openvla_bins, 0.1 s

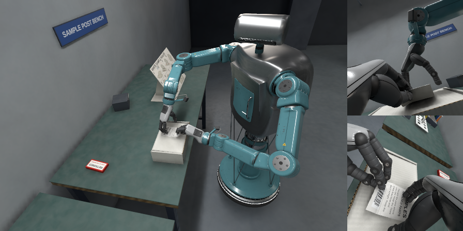R -17 58 1079, 25 64 72, -62 68 -39, 68, tips 15 6 125, 21 89 125, 4 87 126. L 35 85 1032, -64 12 76, 69 52 50, 0, tips 14 -44 124, 21 -53 126, 4 -53 125. Base. Camera 1604, -10 -79 -61

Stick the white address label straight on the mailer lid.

127 123 126 128 128 128 185 128 128 128 128 128 128 128 128 128 126 129 126 130 136 135 0 128 128 128 128 128 128 128 128 128 128 128 128
